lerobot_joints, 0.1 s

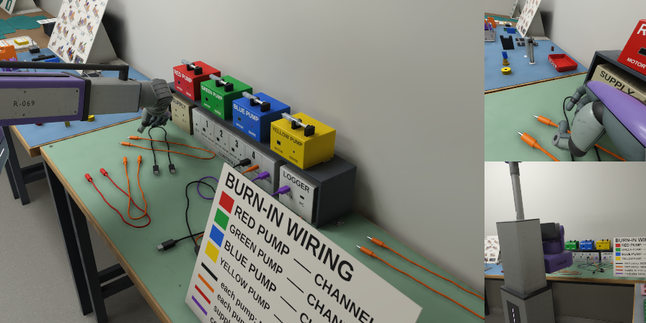R joints -41 72 140 47 -54 -38, 440 538 846, -43 19 -88, 40 92 0, 7, tips 18 29 104, 18 66 105, 6 37 87, -9 31 79, -19 32 71. Torso joints 704. Base. Camera 483 -861 1530, 16 84 -51, 98 -20 -1
{"j1.pos": -41.4, "j2.pos": 72.5, "j3.pos": 140.3, "j4.pos": 46.9, "j5.pos": -54.4, "j6.pos": -37.9, "grip.pos": 8, "thumb_x.pos": 17.7, "thumb_y.pos": 29.1, "thumb_z.pos": 103.6, "index_x.pos": 18.0, "index_y.pos": 66.2, "index_z.pos": 105.1, "middle_x.pos": 6.1, "middle_y.pos": 36.5, "middle_z.pos": 86.6, "ring_x.pos": -9.2, "ring_y.pos": 31.5, "ring_z.pos": 78.5, "little_x.pos": -18.7, "little_y.pos": 32.2, "little_z.pos": 70.7, "t1.pos": 703.7, "forward.pos": 0.0, "left.pos": 0.0, "turn_left.pos": 0.0}

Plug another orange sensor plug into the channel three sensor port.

{"j1.pos": -41.4, "j2.pos": 72.3, "j3.pos": 141.6, "j4.pos": 47.3, "j5.pos": -54.6, "j6.pos": -38.2, "grip.pos": 8, "thumb_x.pos": 17.7, "thumb_y.pos": 29.0, "thumb_z.pos": 103.6, "index_x.pos": 17.9, "index_y.pos": 66.2, "index_z.pos": 105.1, "middle_x.pos": 6.0, "middle_y.pos": 36.7, "middle_z.pos": 86.7, "ring_x.pos": -9.3, "ring_y.pos": 31.4, "ring_z.pos": 78.1, "little_x.pos": -18.2, "little_y.pos": 32.3, "little_z.pos": 71.1, "t1.pos": 703.7, "forward.pos": 0.1, "left.pos": 0.1, "turn_left.pos": 0.0}
